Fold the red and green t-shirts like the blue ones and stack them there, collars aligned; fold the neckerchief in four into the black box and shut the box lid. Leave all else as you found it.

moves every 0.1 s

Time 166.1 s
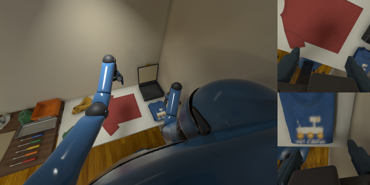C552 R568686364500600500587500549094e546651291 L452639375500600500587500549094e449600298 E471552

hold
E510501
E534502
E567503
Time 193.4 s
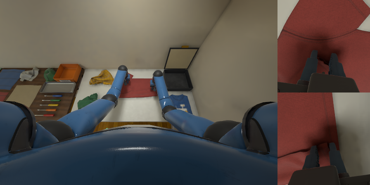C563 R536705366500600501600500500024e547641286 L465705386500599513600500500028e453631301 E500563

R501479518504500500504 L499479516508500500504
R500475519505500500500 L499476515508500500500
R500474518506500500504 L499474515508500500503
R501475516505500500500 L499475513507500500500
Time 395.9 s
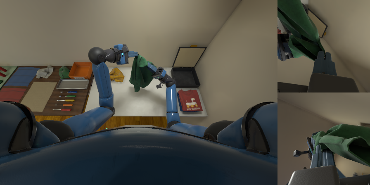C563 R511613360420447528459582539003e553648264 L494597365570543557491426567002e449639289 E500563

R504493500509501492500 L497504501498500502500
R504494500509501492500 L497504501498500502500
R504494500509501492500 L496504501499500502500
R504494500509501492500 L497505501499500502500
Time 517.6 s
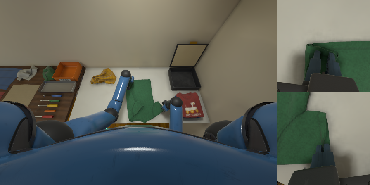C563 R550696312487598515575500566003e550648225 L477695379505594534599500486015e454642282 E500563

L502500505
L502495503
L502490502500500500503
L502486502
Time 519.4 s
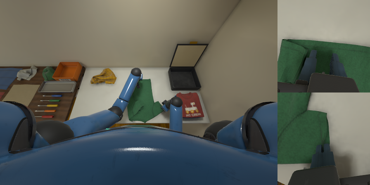C563 R550696312487598515575500566003e550648224 L496684380501591541600500497029e461640284 E500563

L530498499503495500500
L526500500502496500500
L524501500502496500503
L524503501502497500500
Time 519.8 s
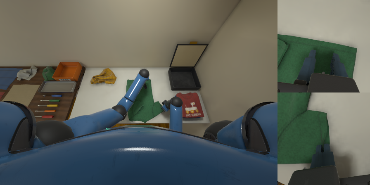C563 R550696312487598515575500566003e550648224 L508685380498590544600500504032e467638285 E500563

L524505501502497500500
L523506501502497500500
L522507501501497500500
L519506502501497500500
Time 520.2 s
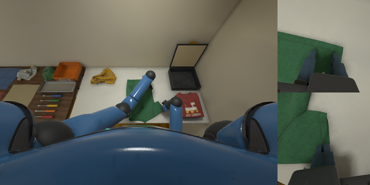C563 R550696312487598515575500566003e550648224 L517687380496589545600500508032e474635288 E500563

L515505502501498499503
L511504500501499499500
L507502500501499500500
L503501500
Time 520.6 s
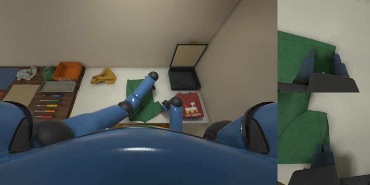C563 R550696312487598515575500566003e550648224 L522689381495588547599500511035e477632289 E500563

L501500500
hold
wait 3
L502502501500501500500
L504503503
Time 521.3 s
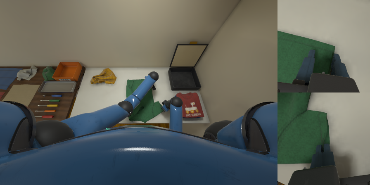C563 R550696312487598515575500566003e550648224 L523690381495588547600500510035e477632290 E500563

L506504504500502500500
L506505504500503500500
L505507504500503500500
L504507503500502500500
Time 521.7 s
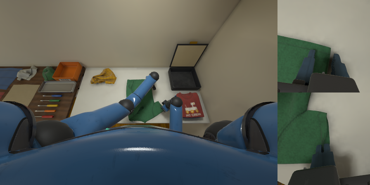C563 R550696312487598515575500566003e550648224 L525692383497588547600500506035e479630292 E500563

L503507502
L501507500
L500507500
L500506500
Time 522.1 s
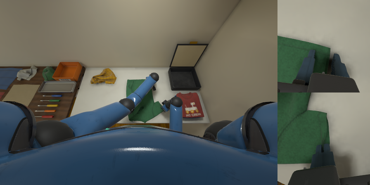C563 R550696312487598515575500566003e550648224 L526695383497588547600500506036e480629293 E500563

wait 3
L500502500500500500494
hold
L499501500
hold
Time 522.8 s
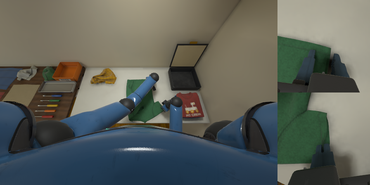C563 R550696313487598515575500566003e550648225 L525695383497588547600500506031e480629293 E500563

hold
hold
L500502499500500500493
L499501500
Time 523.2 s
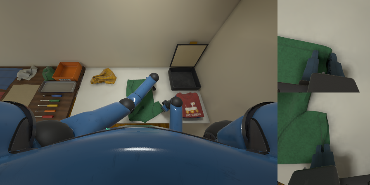C563 R550696312487598515575500566003e550648225 L525695383497588547600500506023e480629293 E500563

L499501500500501499494
L498501500
L498501500499500500494
L497501500
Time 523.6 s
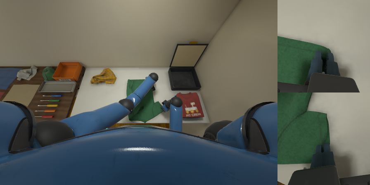C563 R551696313487598515575500566003e550648225 L525695383498588547600500505011e479629293 E500563

L497501500500500500496
hold
L498501501500500500503
L498501501500499500495
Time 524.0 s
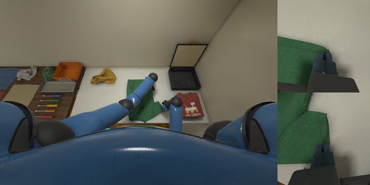C563 R550696313487598515575500566003e550648225 L524695383498588547600500505005e478630292 E500563

L499501500
L499501500
hold
hold
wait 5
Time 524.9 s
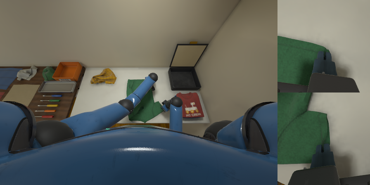C563 R550696312487598515575500566003e550648225 L524695383498588547600500506003e478630292 E500563

R499498500500501500500 L499500500
R498495500501502501500 L499498500
R497490499501503501500 L498495500500500499500
R496486499501504501500 L498493500500500498500
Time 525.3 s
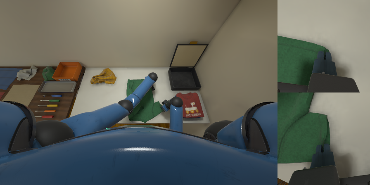C563 R549693312486598517577500563003e550647223 L523694383499588547600499506003e478631291 E500563

R495483500502505501500 L498492500500500497500
R494482500502506501500 L498491500500500497500
R493482500502506501500 L498491500500500497500
R492483500501506502500 L498492500500500497500
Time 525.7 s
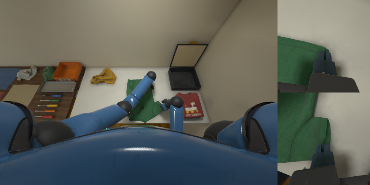C563 R547685312486597521583499556003e551647222 L522690383503588547600494506003e475633290 E500563

R491484500501506502500 L496493500500500496500
R489484499502506502500 L494494500500500495500
R486484499502507503500 L492494500500500494500
R484485499501508503500 L491494500500500494500
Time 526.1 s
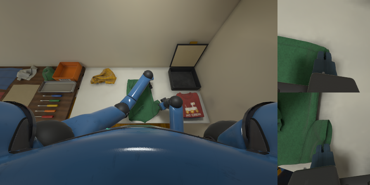C563 R541678312485596525588501547003e553647221 L519687383510588547599486506003e472635288 E500563

R483486499501508503500 L491495501500500493500
R483487499501508503500 L491498500500500493500
R483488499501508503500 L490499500500500493500
R483489499501508502500 L490501500500500494500
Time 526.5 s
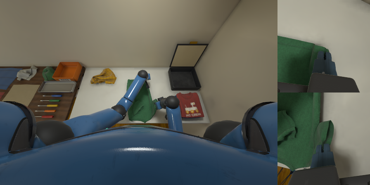C563 R534673311485595528593504536003e557647222 L515687383519586547597476505003e467638286 E500563

R483490499501509502500 L490502500500500494500
R483491499501509503500 L490504499500500493500
R483493499501508502500 L491504499500500494500
R483494499501508501500 L492504499500500495500
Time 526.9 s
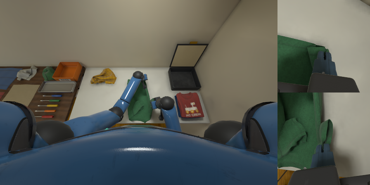C563 R526669311487594532597506523003e560647224 L511688383526584547594468506003e462640283 E500563

R483496499500508501500 L493505500501500495500
R484497499500507501500 L493506500500500495500
R484498498500507501500 L494507500500500496500
R485498498500507500500 L495507500500500497500
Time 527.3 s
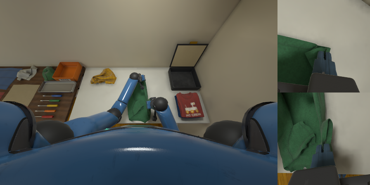C563 R519668310489594533599507512003e562648229 L508691383532582547592461505003e459642281 E500563

R488499499500505500500 L496505500500500497500
R492499499500504501500 L497503500
R496499499 L499502500
hold
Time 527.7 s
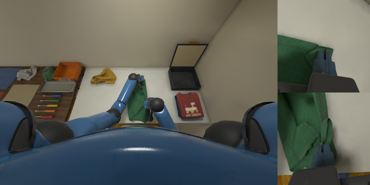C563 R516668310491594534599507507003e563648232 L507693383534582547591459505003e458642281 E500563

R500500500
hold
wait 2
R499500500500501500500
R497501500500502500500 L499500500
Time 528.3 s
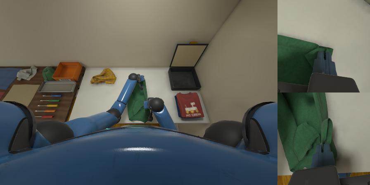C563 R516668310491594534600507506003e563649232 L507692383534582547591460505003e458642281 E500563

R493502499500504501500
R490502499500505502500 L498500500
R489503499500506502500 L498500500
R488503499500507502500 L498500500
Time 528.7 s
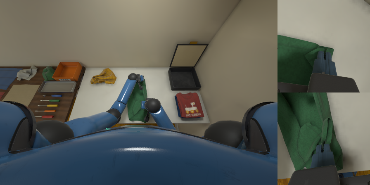C563 R511669310492593535600510498003e563649234 L507693383534582547591459505003e458642281 E500563

R487503499500507502500 L498500500
R487504499500507502500 L498500500
R487504499500507503500
R489503499500506502500 L500500499500500500510
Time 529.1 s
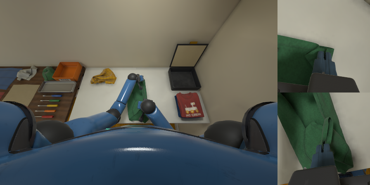C563 R506671309492593536598513488003e562649237 L506693383534582547591459505003e458642281 E500563

R492502499500505501500 L502499499500500500507
R494502499500504501500 L503498500500500500515
R496501499 L504497501
R498500500500501501500 L505498500
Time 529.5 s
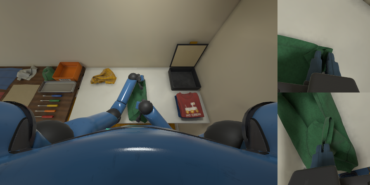C563 R503672309493593536598514483003e561649238 L507692383534582547591459505018e458642281 E500563

R499500500
R499501500500501500500
L497499500
R499500500 L494498500
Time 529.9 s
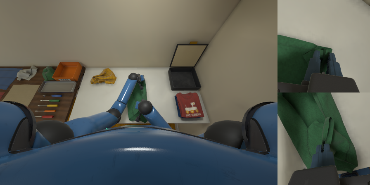C563 R503672309493593536597514482003e561650238 L507692383533582547591460505018e458642281 E500563

L490498500
R499500499500501500500 L487498500
L484497500
L481496500500500500504
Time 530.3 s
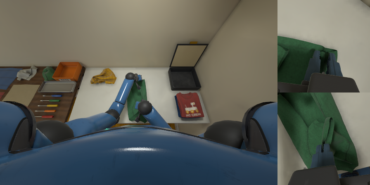C563 R503672309493593536597514481003e561650239 L502691383534582547591459505018e456643280 E500563

L478493498500501500500
R499500500 L474490495501503501508
R499500500500501500500 L469485492501505503500
R499501500 L465482490501506504504
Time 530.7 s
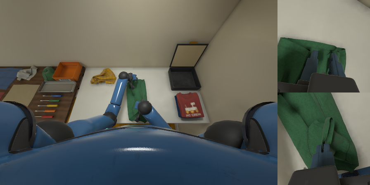C563 R502672309494593536597514481003e560650239 L488685380534582546592462500030e452645276 E500563

R498501499500501500500 L464483488501507504500
R498501499 L465485486501508504500
R497502500500502499500 L465489483501509504500
R495503500499503498500 L465491480500510504500
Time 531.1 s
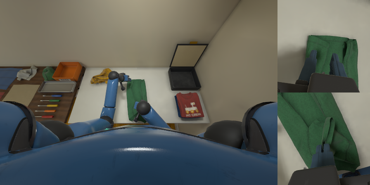C563 R501673309496593536597513478003e560650240 L473679373535583543594467487030e447647271 E500563

R492505499499504497500 L464492477500510504500
R491507499498506496500 L463493474501511504503
R490509498498506495500 L464493470501512504500
R489510498498506495500 L465494468500512504500
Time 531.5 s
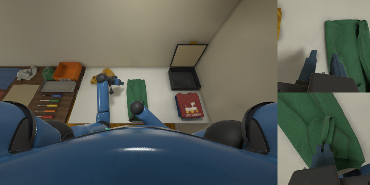C563 R497677308505594534595506470003e555650244 L457676361537585538592473471030e443649263 E500563

R491509499497506495500 L469495467500512504500
R493509499497505495500 L473496466500513503504
R493508500497504496500 L479497467500513503500
R494507500497504496500 L485499468500513504500
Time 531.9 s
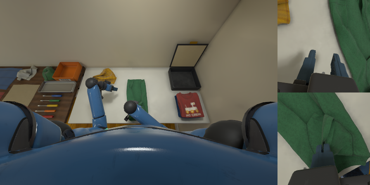C563 R494681308514595529593498463003e549650248 L446674346539586531586478454034e442650256 E500563

R495508499497504495500 L491500468500513503500
R495508499496504495500 L494500466500514503503
R496508499496504496500 L496500465500514503500
R496507500496503496500 L497500465500514503500
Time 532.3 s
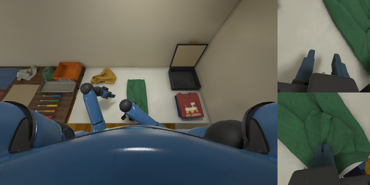C563 R492684308522595522590489458003e544650252 L443674331541588524575482436037e444650248 E500563

R496508500496502497500 L497500467500514503500
R497507500497502498500 L497500470500513502503
R499504501499502499500 L499501478500509502500
R500501501500501499500 L500501486500506501500
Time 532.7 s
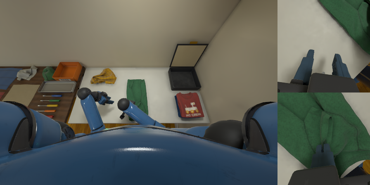C563 R490687308526595519589485456003e540649254 L442674319541589517564485425040e447650241 E500563

L500501493
hold
L500500500
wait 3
R501500501 L500499501 B499500500
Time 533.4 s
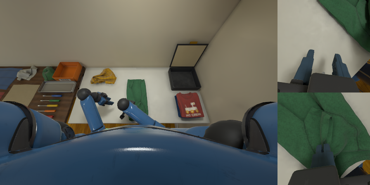C563 R490687308526595519589484456003e540649254 L442674318542589516563484424040e447650240 E500563

R502500503 L501499503 B497501500
R503500506 L503499506499501500500 B494503500
R503499508 L504499508 B491505500
R504499509 L504499510500500500500 B489505500
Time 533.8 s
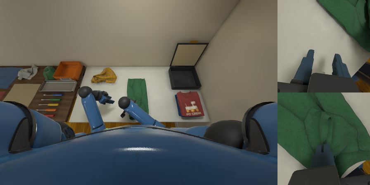C563 R492687311526595518589485456003e540649255 L444674321542590515562484423040e446650243 E500563

R505499510 L504500510 B488505500
R505500511 L505500510 B489505500
R505500510 L505499510 B490505500
R504500508 L504499509 B492504500
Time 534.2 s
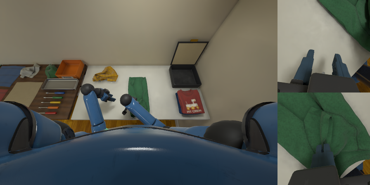C563 R494687316526595519589484456003e540649257 L446674326542590515562484424040e445650247 E500563

R502500506 L503500506 B494502500
hold
hold
hold
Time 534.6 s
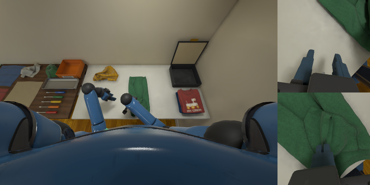C563 R494687317526595519589484456003e540649257 L446674327542590515562484424040e444650247 E500563

hold
hold
hold
hold
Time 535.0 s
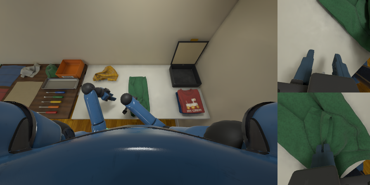C563 R494687317526595519589484456003e540649256 L446674327542590515562484424040e444650247 E500563

hold
hold
R500500500500498500500
R499501500501494499500
R498502500502491498500
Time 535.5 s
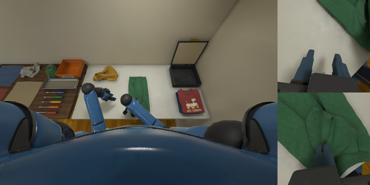C563 R494687317526594521591484462003e540649256 L446674327542590515562484424040e444650247 E500563

R498503500502488498500
R498503501502487499500
R497503501503487499500
R498502501502490499500
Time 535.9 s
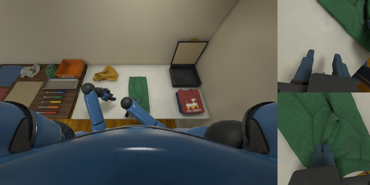C563 R493688317523593528596483477003e542649254 L446674327542590515562484424040e444650247 E500563

R499501500501493499500
hold
hold
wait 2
R502499500500499500510
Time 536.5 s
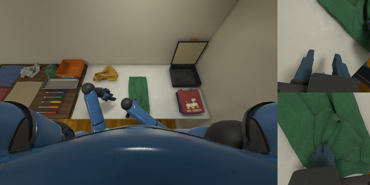C563 R493689317522593531597483483003e543650253 L446674327542590515562484424040e444650247 E500563

R504499499500499500515
R505499499
R505499499
hold
